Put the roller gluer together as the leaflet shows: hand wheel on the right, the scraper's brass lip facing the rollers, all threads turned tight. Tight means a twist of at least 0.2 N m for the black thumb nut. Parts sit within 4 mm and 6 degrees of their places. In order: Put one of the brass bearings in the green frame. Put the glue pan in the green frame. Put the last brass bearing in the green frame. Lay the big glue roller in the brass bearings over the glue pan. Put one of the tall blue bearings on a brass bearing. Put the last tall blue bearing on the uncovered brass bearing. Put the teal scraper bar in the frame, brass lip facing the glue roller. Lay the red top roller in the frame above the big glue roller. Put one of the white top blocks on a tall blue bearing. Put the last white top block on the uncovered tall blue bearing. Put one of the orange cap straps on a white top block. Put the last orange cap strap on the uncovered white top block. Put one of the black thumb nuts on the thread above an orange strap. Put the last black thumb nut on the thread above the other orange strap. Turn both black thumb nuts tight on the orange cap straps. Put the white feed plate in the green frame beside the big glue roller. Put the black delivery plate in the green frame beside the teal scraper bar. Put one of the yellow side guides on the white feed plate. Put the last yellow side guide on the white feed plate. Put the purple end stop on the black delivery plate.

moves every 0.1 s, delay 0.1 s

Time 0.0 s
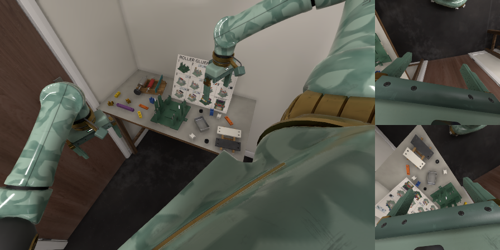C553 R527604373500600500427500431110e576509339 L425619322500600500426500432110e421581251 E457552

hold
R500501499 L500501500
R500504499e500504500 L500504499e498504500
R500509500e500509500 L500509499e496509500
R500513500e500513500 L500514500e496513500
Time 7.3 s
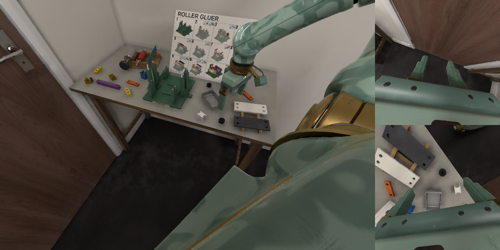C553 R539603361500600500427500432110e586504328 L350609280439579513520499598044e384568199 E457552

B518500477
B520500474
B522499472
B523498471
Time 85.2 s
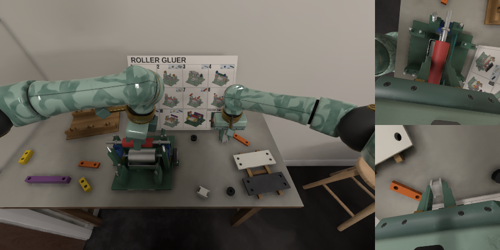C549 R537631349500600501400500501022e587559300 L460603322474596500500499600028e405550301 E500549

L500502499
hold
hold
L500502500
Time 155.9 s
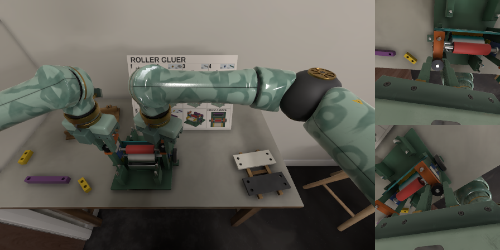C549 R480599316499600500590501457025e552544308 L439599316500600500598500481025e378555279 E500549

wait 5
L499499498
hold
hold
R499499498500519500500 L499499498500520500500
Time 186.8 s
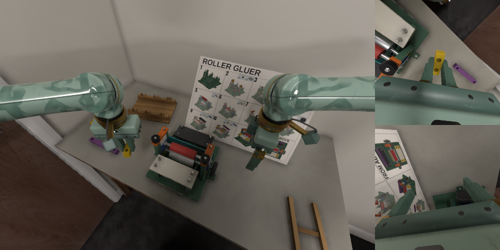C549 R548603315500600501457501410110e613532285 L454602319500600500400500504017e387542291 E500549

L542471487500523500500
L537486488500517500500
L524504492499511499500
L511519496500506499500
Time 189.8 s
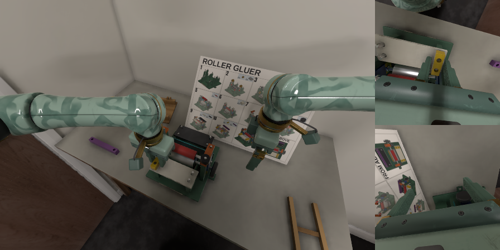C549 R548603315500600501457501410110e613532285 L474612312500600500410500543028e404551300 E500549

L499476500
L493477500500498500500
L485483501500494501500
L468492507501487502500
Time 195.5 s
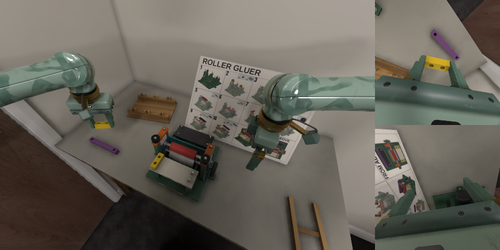C549 R549603315500600501457501410110e613531285 L426603341493600504400493496051e382544286 E500549

L544483466495543493500
L544484466496543493500
L545486467497543493500
L547487468498543492500
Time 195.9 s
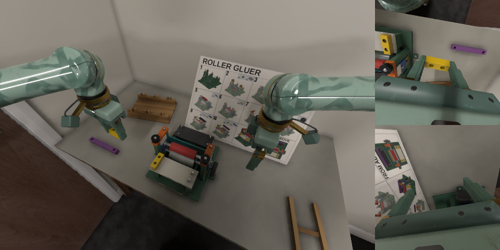C549 R549603315500600501457501410110e613531285 L445596326503600499418503557051e383543286 E500549

L550487468499543491500
L551488469501543491500
L553490470502542491500
L556490472503541490500
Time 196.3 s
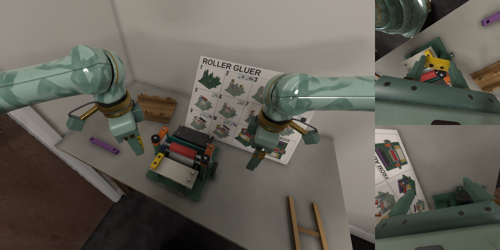C549 R549603315500600501457501410110e613531285 L467591312512599494471509595051e390544293 E500549

L557492475504538490500
L557494477504535491500e543518519
L550498483503528493500
L539504490503521494500
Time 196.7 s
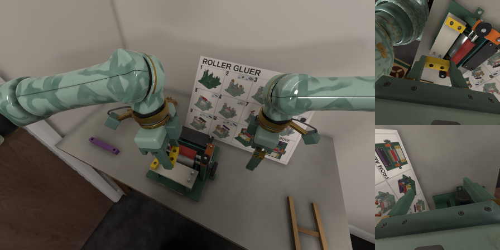C549 R548603315500600501457501410110e613532285 L491588302521597490528504596051e407550302 E500549

L523513495502512496500
L510521498501505497500
L503528500
L500532500
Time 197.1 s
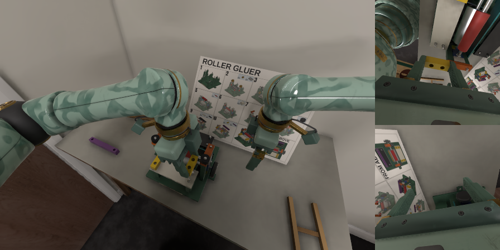C549 R548603315500600501457501410110e613532285 L500595300524596489543500590051e417558303 E500549

L499529500e500525491
L499521500
L500510500
hold
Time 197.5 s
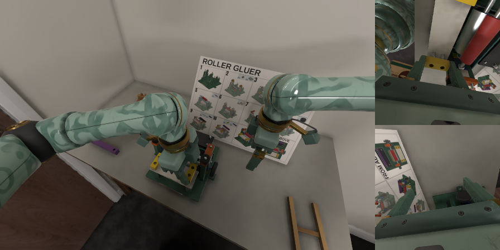C549 R548603315500600501457501410110e613532285 L500606300524596489543500590051e416568300 E500549

hold
hold
L500502500
L500504500500501500500
L500506499
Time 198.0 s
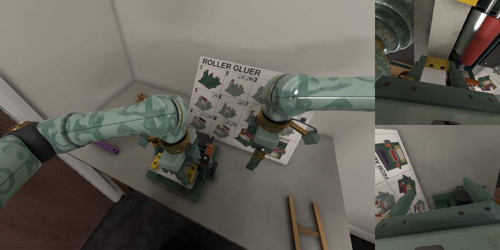C549 R549603315500600501457501410110e613532285 L500607300524596489543500590051e416569299 E500549

L500507499
L500508500
L500508500
L500506499
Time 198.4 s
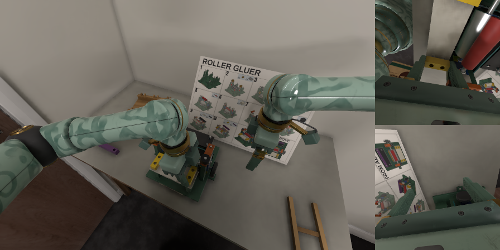C549 R548603315500600501457501410110e613532285 L500610300524596489543500590051e416571298 E500549

L500503499
hold
hold
L500500500500500500510
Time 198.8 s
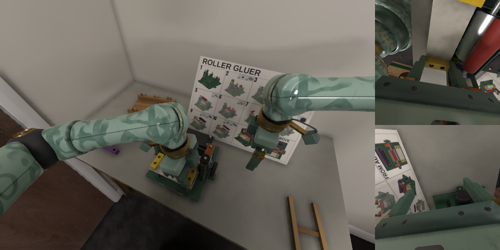C549 R548603315500600501457501410110e613532285 L500612300524596489544500590051e416573298 E500549

L500500500500500500506
L500497500
L500485499
L500472499
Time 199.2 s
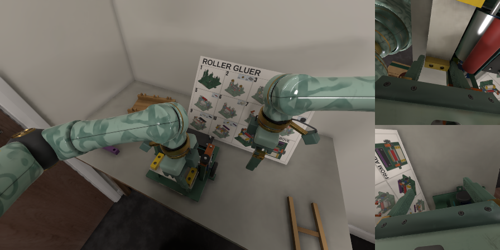C549 R548603315500600501457501410110e613532285 L500612300524596489544500590057e416572298 E500549

L500463499
L499460499e501471511
L496468498e498477507
L489480498500500501500e492484502
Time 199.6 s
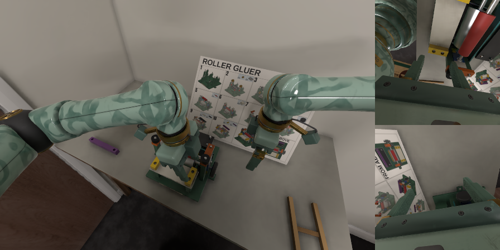C549 R548603315500600501457501410110e613532285 L500597300524596489543499590057e416561302 E500549

L472493498501500502500e476493494
L456504498501500502500e461501484
L445512503501500503500e453505476
L440516509501501504495
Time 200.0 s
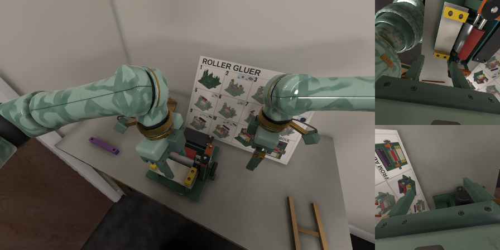C549 R548603315499600501457501410110e613532285 L488593299522597490543499590057e406557300 E500549

L440518515502501505500
L441519519502500506494
L443520524502500506500
L444520527503500505495
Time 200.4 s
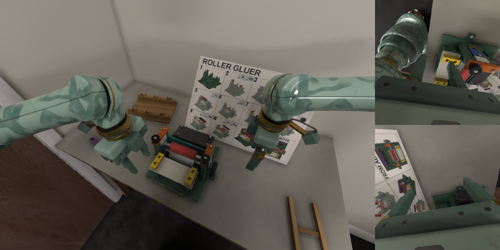C549 R549603315499600501457501410110e613532285 L462600306516598493544499590046e386559286 E500549

L445521530503500505500
L447520532502500506500
L449520535502500506500e494508488
L452521538503500505500
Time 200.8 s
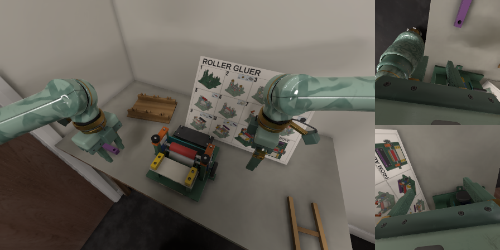C549 R549603315500600501457501410110e613532285 L439609319509600496544500590041e377560276 E500549

L455522539503500505500
L460522537502500504500
L471520528502500503500
L483517518502500503500
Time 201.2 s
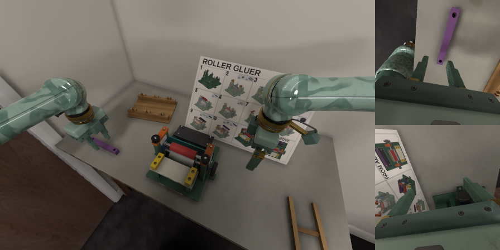C549 R549603315500600501457501410110e613532285 L419618335503600498544500590041e379565275 E500549

L492510509
L498504503
hold
hold
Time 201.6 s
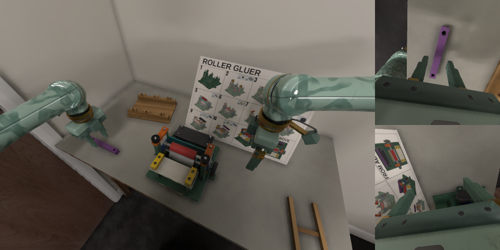C549 R549603315500600501457501410110e613532285 L414623340500600500544500590041e380567276 E500549

L500506500
L500513500
L500517499
L500517499
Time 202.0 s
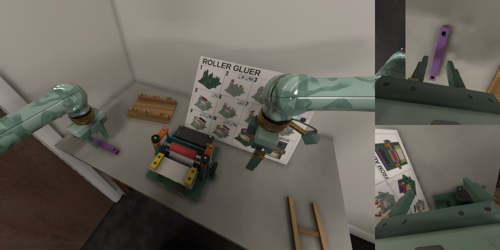C549 R548603315500600501457501410110e613532285 L414626341500600500544500590041e381568276 E500549

L500512500
L500507500
L500503500
L500502499
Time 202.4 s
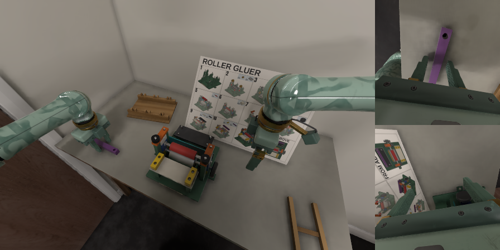C549 R548603315500600501457501410110e613532285 L414632341500600500544500590041e382571276 E500549

hold
hold
L500499500500501500460
hold
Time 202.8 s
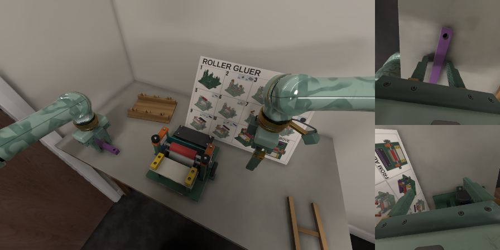C549 R549603315500600501457501410110e613532285 L414632341500600500544500590041e382571276 E500549

hold
hold
hold
hold
L501489501
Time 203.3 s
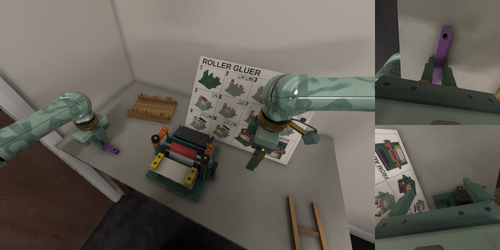C549 R549603315500600501457501410110e613532285 L414632341500600500545500589017e382571276 E500549

L504479503
L514475511
L526476519
L538476524
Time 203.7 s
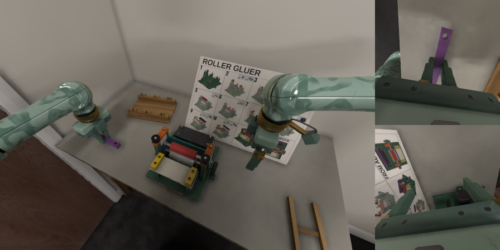C549 R549603315500600501457501410110e613532286 L419624344500600500545500590017e383568279 E500549

L547477525
L553480523
L555483519501500500500
L557484514
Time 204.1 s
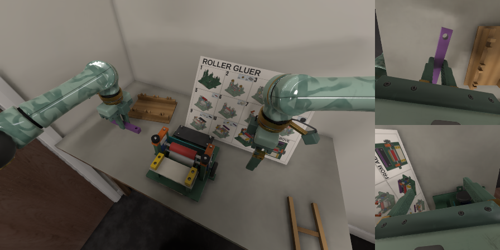C549 R548603315500600501457501410110e613532285 L440615355500600500545500590017e398565293 E500549

L558486509
L559487504
L560489499
L560491494
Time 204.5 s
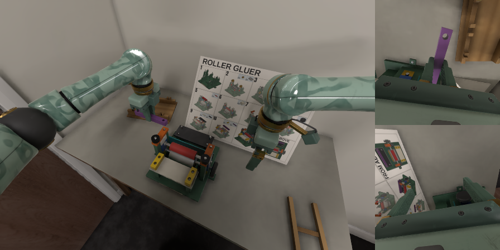C549 R548603315500600501457501410110e613532285 L469609358500600500545500590017e421560304 E500549

L558492489500499500500
L557493484
L555495479
L547499477
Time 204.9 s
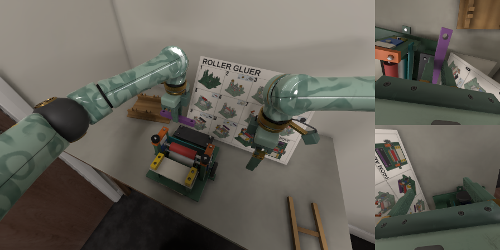C549 R548603315500600501457501410110e613532285 L492606352500600500544500590017e435558306 E500549

L537503478
L522508485
L509510492
L502507497
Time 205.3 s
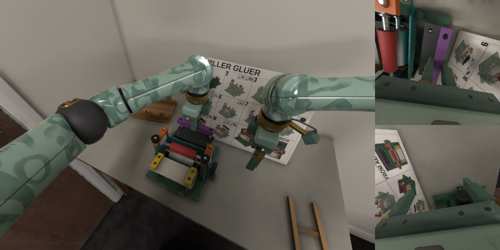C549 R548603315500600501457501410110e612532285 L506609344500600500544500590017e445560305 E500549

hold
hold
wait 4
L499499500
hold
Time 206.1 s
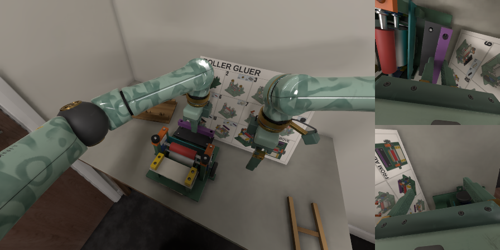C549 R548603315500600501457501410110e613532285 L506610344500600500544500590017e445560305 E500549

hold
L500499499
hold
L500501499
L500504499500500499500
L500506499
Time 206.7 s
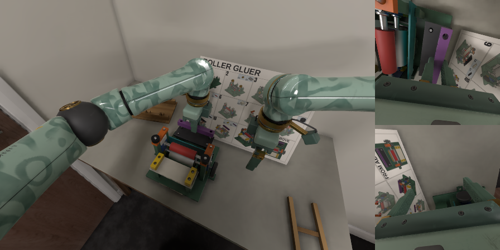C549 R548603315500600501457501410110e613532285 L505610344500600500544500590017e445560305 E500549

L500507500
L500508500
L500508499
L500506499
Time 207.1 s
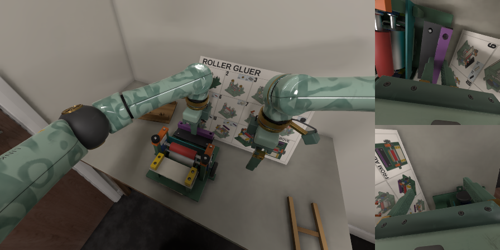C549 R548603315500600501457501410110e613532285 L505614344501600500544500590017e445562305 E500549

L500503499
L500501499
hold
hold
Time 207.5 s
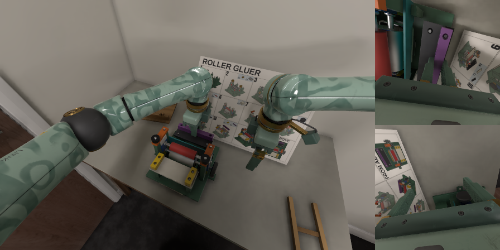C549 R548603315500600501457501410110e613532285 L505615344501600500544500590017e445563304 E500549

hold
L500500500500500500511
hold
hold
hold
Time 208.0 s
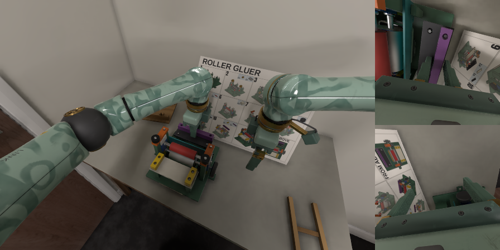C549 R548603315500600501457501410110e613532285 L506616344500600500544500590028e445563304 E500549

L500497499
L500486499
L498474500
L492468501
L483468502500500500504
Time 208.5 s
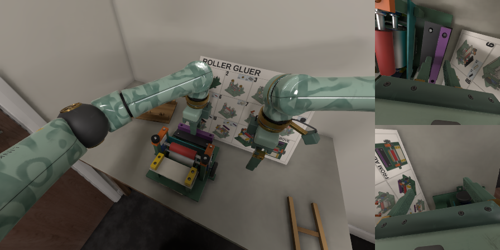C549 R548603315500600501457501410110e613532285 L505610344501600500544500590028e444560305 E500549

L466470506
L452472510500500500540
L443479512500500500540
L440487512500500500540
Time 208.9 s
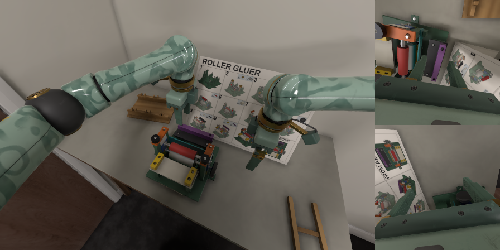C549 R548603315499600501457501410110e613532285 L492596347501600501544499590062e431553307 E500549

L439496512500500500538e459503491
L440504511e464509489
L443512511
L450518510
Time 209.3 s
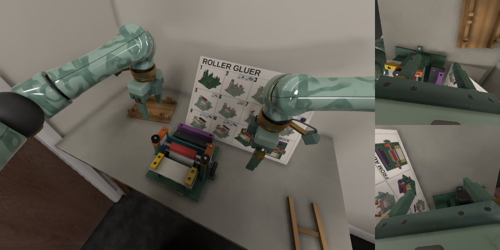C549 R549603315499600501457501410110e613532285 L465594352501600501544498590072e413554303 E500549

L465521507
L481520503500500501500
L492512501
hold
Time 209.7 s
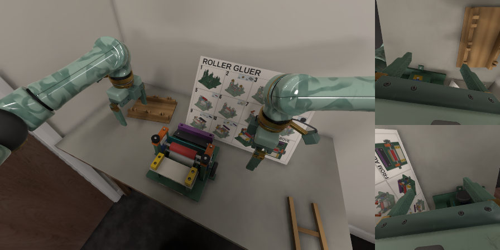C549 R549603315500600501457501410110e613532285 L449603356501600501544499590110e405559299 E500549

hold
hold
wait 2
L502499499
hold
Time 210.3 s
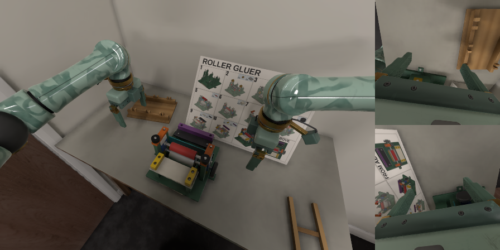C549 R548603315500600501457501410110e613532285 L448604356501600501544499590110e405560298 E500549

hold
hold
hold
hold
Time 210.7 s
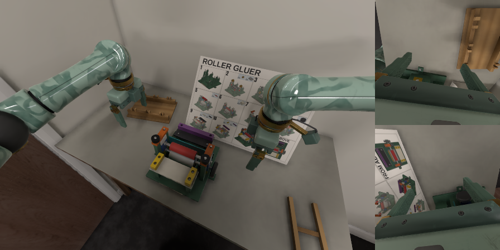C549 R548603315500600501457501410110e613532285 L449603356501600501544499590110e405560299 E500549

hold
hold
hold
hold
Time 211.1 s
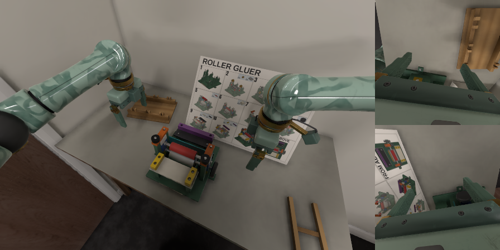C549 R548603315500600501457501410110e613532285 L449603356501600501544499590110e405560299 E500549

hold
hold
hold
hold
